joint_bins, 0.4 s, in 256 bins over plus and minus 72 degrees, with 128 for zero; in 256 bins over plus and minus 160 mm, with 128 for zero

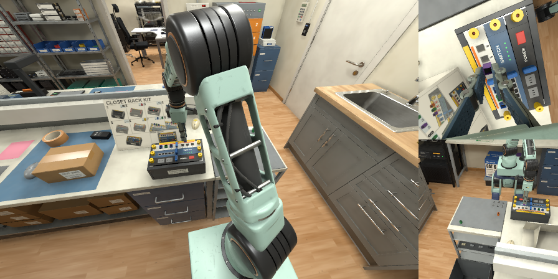R joints -25 27 -12 96 6 57 -69, 514 140 178, 0 0 -100, -99 16 0, 16. Torso joints 400. Base. Camera -1 118 677, 67 -14 -72, -21 -98 0

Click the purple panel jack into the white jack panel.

128 134 131 126 128 124 123 0 128 128 128 128
